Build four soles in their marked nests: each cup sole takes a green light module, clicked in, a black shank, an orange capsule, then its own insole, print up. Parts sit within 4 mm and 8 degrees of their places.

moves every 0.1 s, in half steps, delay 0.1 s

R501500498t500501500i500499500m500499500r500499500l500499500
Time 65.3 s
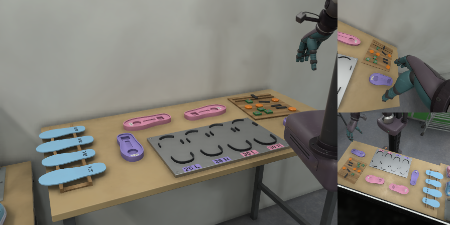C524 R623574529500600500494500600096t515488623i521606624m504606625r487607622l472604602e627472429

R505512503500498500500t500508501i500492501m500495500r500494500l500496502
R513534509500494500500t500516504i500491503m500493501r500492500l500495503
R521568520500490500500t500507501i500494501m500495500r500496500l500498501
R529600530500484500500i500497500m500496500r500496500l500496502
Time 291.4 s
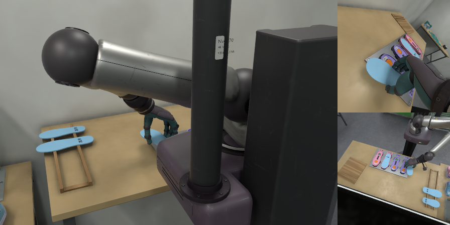C524 R492625482500600500580500560053t515512624i521581625m504579626r488585621l473590609e459534384

R577506513501538498500
R559512509500528500500
R535514503500516500500
R518514501
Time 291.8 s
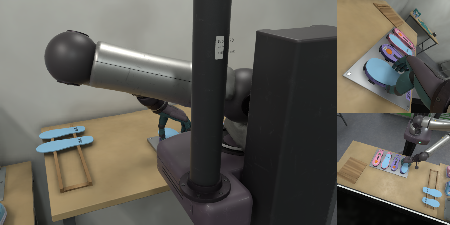C524 R503626484500600500591500542053t515512624i521581625m504579626r488585621l473590609e456536393

hold
R503504499
hold
hold
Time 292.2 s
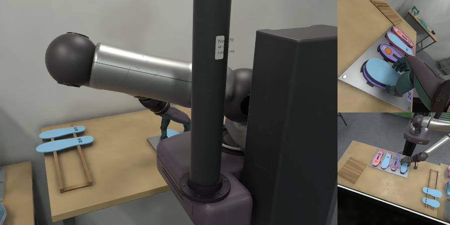C524 R505627484500600500592500540053t515512624i521581625m504579626r488585621l473590609e456537395

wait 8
R502500496
hold
R503500495
R503502495500498500500
R503506495
R502510496
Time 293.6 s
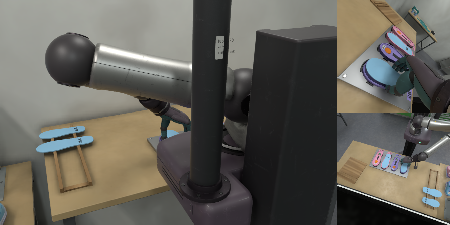C524 R505628484500600500591500540053t515512624i521581625m504579626r488585621l473590609e456538394

R501510498
hold
hold
R503500499
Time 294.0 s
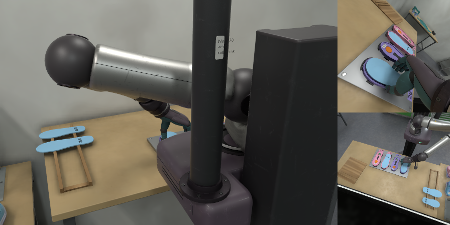C524 R504629483500600500591500541053t515512624i521581625m504579626r488585621l473590609e456538394

R503500499
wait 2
Rt500504500i500498500m500498500
Rt500499500i500499500m500499500
Rt500498500i500502500m500502500r500502500l500502499
Rt500496500i500504500m500505500r500505500l500504498
Rt500495500i500506500m500508500
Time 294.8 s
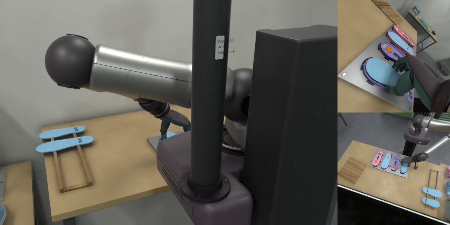C524 R504630484500600500591500541056t515510624i521582625m504579626r488585621l473590609e456538394

Rt500497500i500504500r500501500l499502499
Ri500501500l499500500
Rt500501500l499499500
R497490501t500497500i500503500m500503500r500502500l499504499
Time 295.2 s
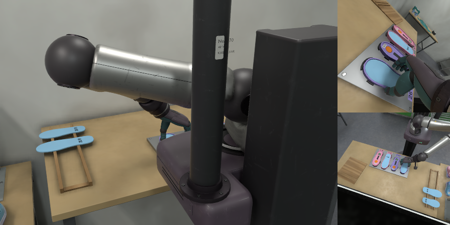C524 R504629484500600500591500541066t515506624i521587625m504587626r488588621l473588609e456538394

R486476504500496500500
R464468512500488500500
R434470521500474500500e506494476
R408480527500462500500
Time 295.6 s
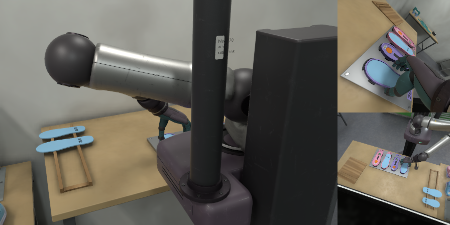C524 R502627484500600500590500543071t515504624i521590625m504590626r488590621l472592608e456537393

R393490533500454500500
R387496532500452500500
R386500534499452502500
R386500534501450503500
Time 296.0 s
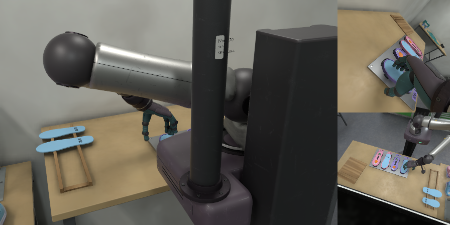C524 R486625489501600500578499562071t515504624i521590625m504590626r488590621l472592608e457536390

R385498535501450503500
R385498535502450501500
R386498534500452500500e498498517
R386498534500452500500e496500523
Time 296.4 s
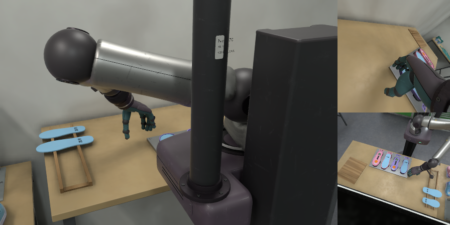C524 R468625495500600500558500581071t515504624i521590625m504590626r488590621l472592608e457535391

R386498534499452502500e496498528
R386498534501450503500
R386498534501450503500
R388498535502450501500
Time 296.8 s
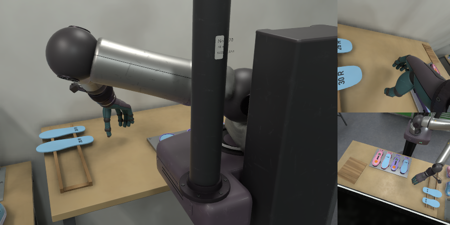C524 R449625501501600500535500594071t515504624i521590625m504590626r488590621l472592608e456534396

R388498535502452501500
R388498535500452500500
R386498534499452502500
R386496534499450502500
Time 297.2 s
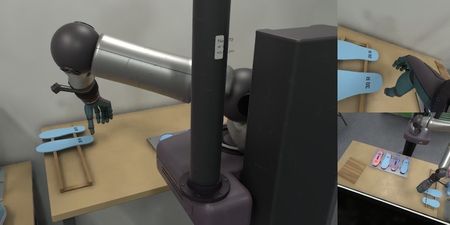C524 R430625507501600500508500600071t515504624i521590625m504590626r488590621l472592608e456534404

R386498534501452503500
R388500535501452503500
R391504534501452503500
R410512528501458503500
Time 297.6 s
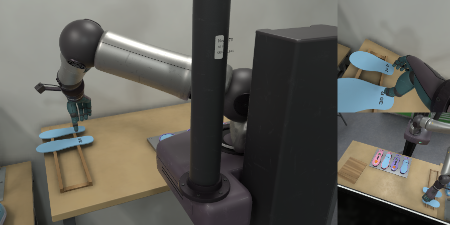C524 R411625512501600500481500598071t515504624i521590625m504590626r488590621l472592608e457534415

R437522520501468503500
R466528509501480503500
R487526502500490500500
R496518498
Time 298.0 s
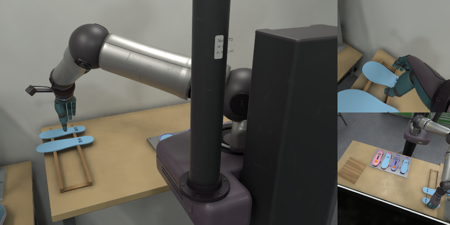C524 R399628517500600500461500592071t515504624i521590625m504590626r488590621l472592608e457538426

hold
hold
hold
hold
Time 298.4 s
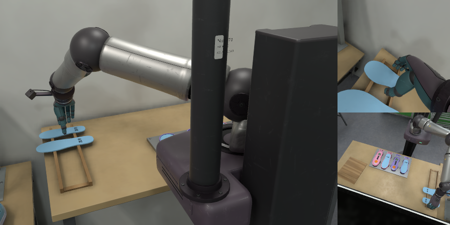C524 R398630516500600500460500591071t515504624i521590625m504590626r488590621l472592608e457539427

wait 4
R505504498
R505510498
R505518498
R504520500
R503518499
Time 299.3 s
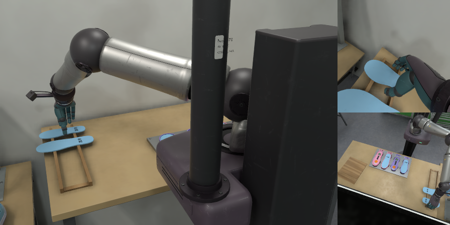C524 R398632516500600500460500592071t515504624i521590625m504590626r488590621l472592608e457540427

R503512499
hold
hold
hold
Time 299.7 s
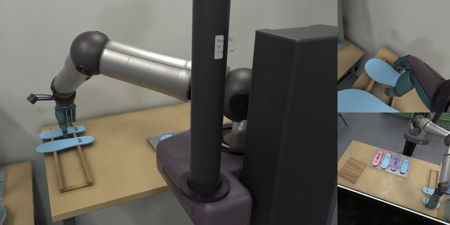C524 R398634517500600500460500592071t515504624i521590625m504590626r488590621l472592608e457542427

Rt500506500i500495500m500495500r500494500l501495501
hold
Rt500506500i500495500m500495499l500496500
Rt500505500i500495500m500495499r500495501l499500499
